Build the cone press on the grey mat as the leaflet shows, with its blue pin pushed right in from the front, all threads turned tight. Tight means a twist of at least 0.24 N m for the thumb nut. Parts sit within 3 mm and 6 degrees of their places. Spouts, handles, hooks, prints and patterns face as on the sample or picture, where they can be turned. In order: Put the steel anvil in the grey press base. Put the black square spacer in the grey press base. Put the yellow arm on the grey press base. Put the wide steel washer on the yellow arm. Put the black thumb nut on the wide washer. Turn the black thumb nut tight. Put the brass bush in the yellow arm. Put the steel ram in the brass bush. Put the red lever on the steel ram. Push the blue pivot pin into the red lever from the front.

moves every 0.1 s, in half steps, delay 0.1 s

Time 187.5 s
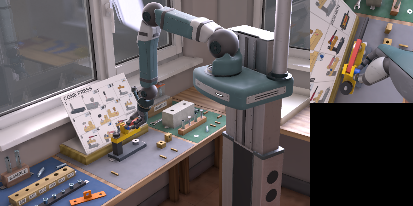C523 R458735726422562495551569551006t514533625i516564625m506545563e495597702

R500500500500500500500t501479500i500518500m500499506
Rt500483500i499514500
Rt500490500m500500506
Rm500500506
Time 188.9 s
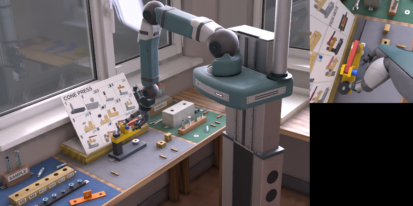C523 R460733726422562496552569551035t515512624i515581625m506544574e496595703

R508470507510480494500
R500474512513474494500
R499482513514472492500
R499486513514472492500
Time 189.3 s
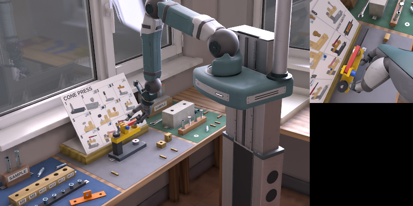C523 R463727726425565490547563562035t515512624i515581625m506544574e499589703

R499490513514470492500
R500492512515470490500
R500492512515470490500
R499494513514472492500
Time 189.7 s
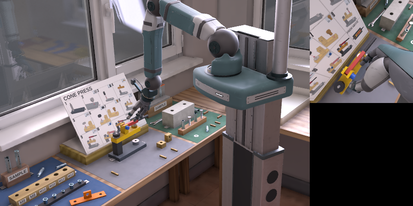C523 R463725729433571481535553577035t515512624i515581625m506544574e501587704

R499494513514472492500
R499496513515470490500
R500496512517470491500
R500496512515470490500
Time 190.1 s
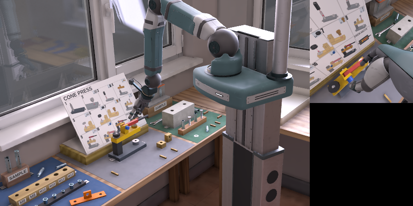C523 R463724732443578476520542589035t515512624i515581625m506544574e502586705

R500496512515472490500
R499498511515472490500
R499500511515470490500
R499498511515470490500
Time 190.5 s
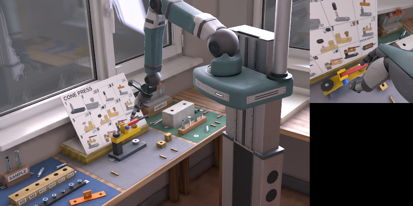C523 R464723734455585474502530595035t515512624i515581625m506544574e503585706

R499498511515472490500
R499498511515472490500
R500500509516472488500
R500498509516470488500
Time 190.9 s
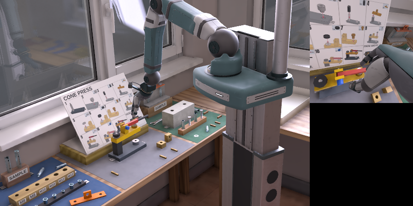C523 R464723737468591476482520596035t515512624i515581625m506544574e504585707

R500498509516472488500
R499500511516472488500
R500502509516472488500
R498500508516472488500
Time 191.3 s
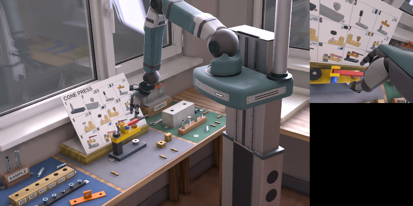C523 R464724739482597482460510591035t515512624i515581625m506544574e504586707

R498500508516472488500
R500502509516472488500
R500504509516472488500
R501504507516472488500
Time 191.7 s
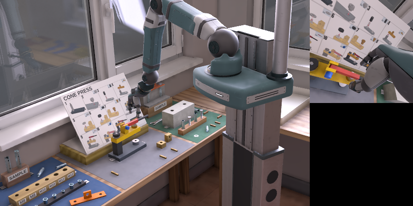C523 R465724742494599491442504581035t515512624i515581625m506544574e504587707

R499506506516472488500
R499508506515476490500
R500512504511482493500
R501512503507488495500
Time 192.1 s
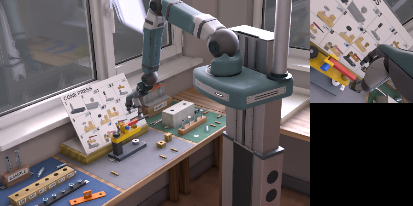C523 R465726744503600503428500569035t515512624i515581625m506544574e503589707

R499506502504494498500
R500500500
hold
hold
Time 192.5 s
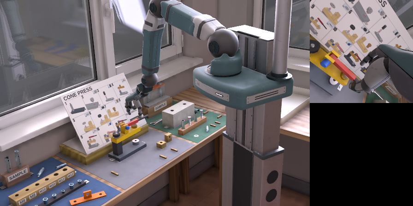C523 R465727744505600505425500566035t515512624i515581625m506544574e503589708

Rt500499500i501501500m500500501
Rt500494501i502508501m499501512
Rt500486501i505516501m498510532
R500500500t500480499i505518500m499538546
Rt501482498i506515498m501559536
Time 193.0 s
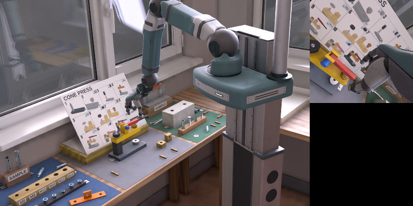C523 R465727744505600505425500566053t515502625i518594627m505548598e503589708

Ri505509498m502544517
Rm502525502
Rm501511500
Rm500507500
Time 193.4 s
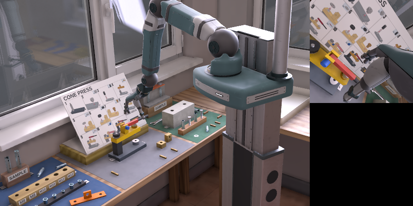C523 R465727744505600505425500566096t516488623i524605624m506599625e503589708

hold
R500502500t499512501i500493501m500493499
R500508500t499517501i500488501m500489499
R500516500t500515501i500486501m500488500
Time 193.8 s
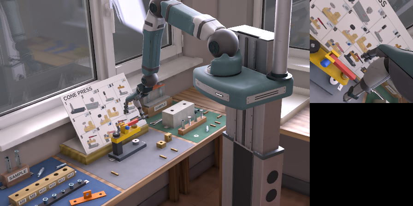C523 R465727744505600505425500566096t515491624i524604625m506604625e503589708

R500522500t500512500i500488500m500487501
R500524500t500511500i500489500m500487501
R499524502t500506500i500489500m500488500
R500524500t500505500i500496500m500495500
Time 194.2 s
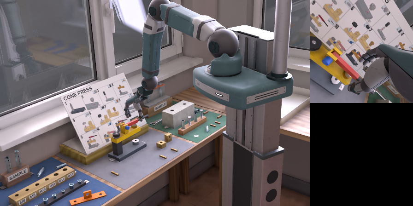C523 R465731744505600505425500566062t515509624i524587626m506587626e502593709

R500524500t500499500i500501500
R498524499t500504500i500499500m500498500
R497524501t500499500i500500499m500499500
R499524502t500503500i500497500m500497500
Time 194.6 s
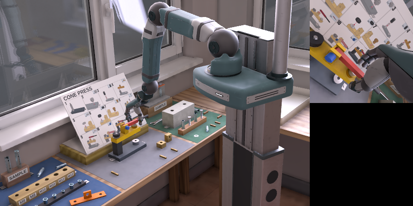C523 R465737744505600505425500566053t515513624i524582626m506581626e501600710

R500524500t500501500i500499500m500499500
R500524500t500505499i500498500m500497499
R500520500t500500499m500500499
R500518500t500499500m500501500
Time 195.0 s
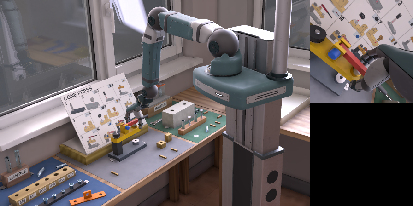C523 R465743744505600505425500566048t515516624i524580625m506578625e500605710

hold
hold
hold
Rt500505500i500495500m500495500
hold
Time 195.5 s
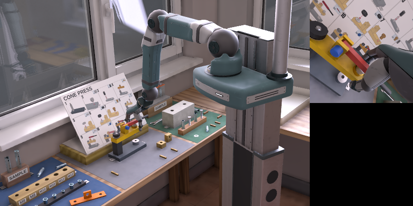C523 R464744744505600505425500566050t515514624i524579625m506579625e500606710

Rt500505500i500495500m500495500
Rt500504500i500495500m500495500
Rt500504500i500496500m500495500
Ri500496500m500498500
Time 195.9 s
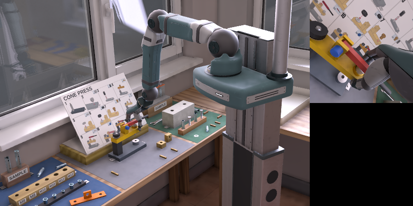C523 R464744744505600505425500566039t515520624i524573625m506574625e500606710

Rt500505499i500498500m500497499
Rt501515497i499494499m500493498
Rt502525493i498489497m500488495
Ri498488497
Rt502525493i499486497m499486496
R504500498i499487497
R505500496
R508500493
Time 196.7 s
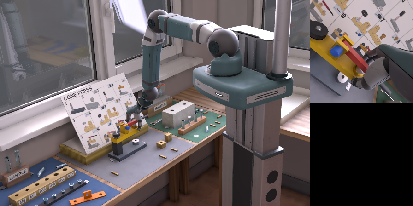C523 R465744744504600505425500566034t515522624i524571625m506572625e500606710

R510500490
R510500490
R510500490
R510500490i498484496m500484494
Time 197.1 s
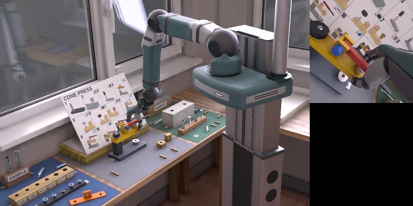C523 R465744744504600506425499566034t515524624i524573625m506573626e500605710

hold
hold
Rt501521494m499485495
R502500497t500510498i500492499m499492498
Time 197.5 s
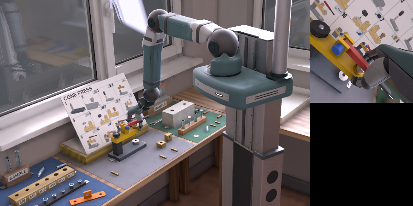C523 R466744743504600506425499566034t516524624i523573625m507573626e501605710

R498500499t500499500i500501500m500501500
R497500501t500498500i500503500m500502500
R496500502t500496500i500504500m500504500
R496500502t500490500i500509500m500509500
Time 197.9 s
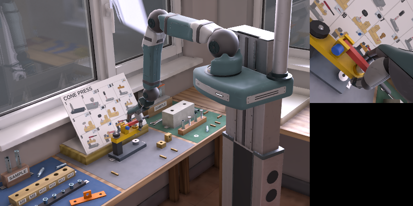C523 R465744744505600505425500566040t516521624i524576626m506576626e500606710

R496498502t499489500i500505500m500507500
R499490502t499493500m500503499
R500478500t499498500
R500464500
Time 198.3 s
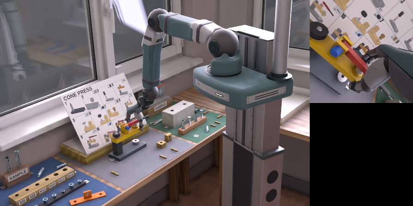C523 R465742744505600505425500566055t515512624i524582626m506582625e501603710

R497456501
R495464504
R491478508
R487490511
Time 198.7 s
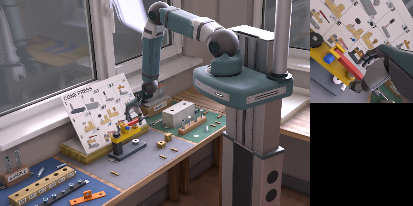C523 R464735745505600505425500566054t515512624i524582626m506581625e501597709

R485496514
R487500511
R491500508
hold
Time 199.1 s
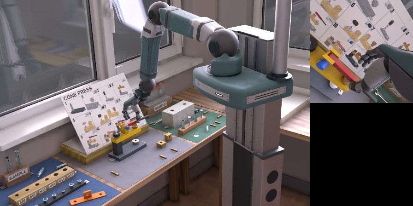C523 R461734747504600505425500566054t515512624i524582626m506581625e501597709

R499500502
hold
hold
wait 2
R502490497
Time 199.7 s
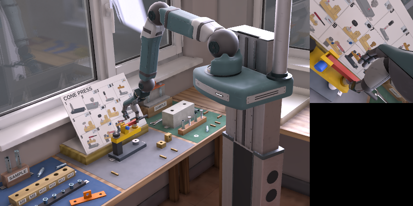C523 R461734748504600505425500566054t515512624i524582626m506581625e501598709

R507476492
R510452490
R518434485
R537436468
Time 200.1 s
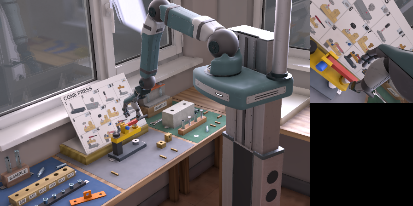C523 R463727746504600505425500566054t515512624i524582626m506581625e503588707

R556448451
R561460445498502499500
R557468449
R541476464500502500500
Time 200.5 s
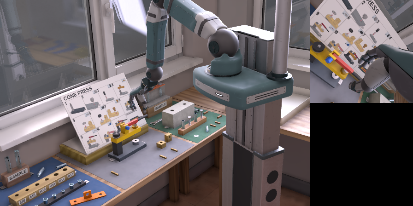C523 R474716736504600505426500567054t515512624i524581626m506581625e508576704

R525486480
R512494491
hold
hold
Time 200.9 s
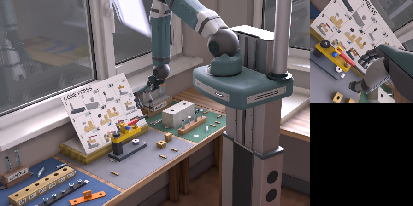C523 R479713731504600506426499567054t515512624i524581626m506581625e509573703

hold
hold
hold
hold
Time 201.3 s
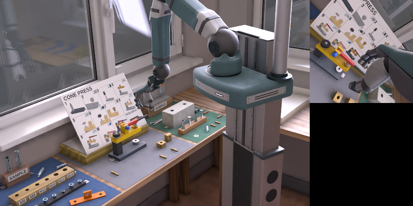C523 R479713731504600505426500567054t515512624i524581626m506581625e509573703

hold
hold
hold
hold
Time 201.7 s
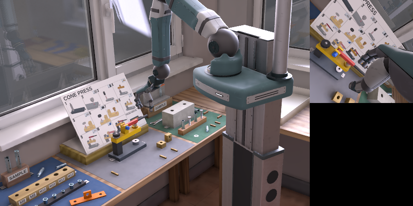C523 R479713731504600505426500567054t515512624i524581626m506581625e509573703

done
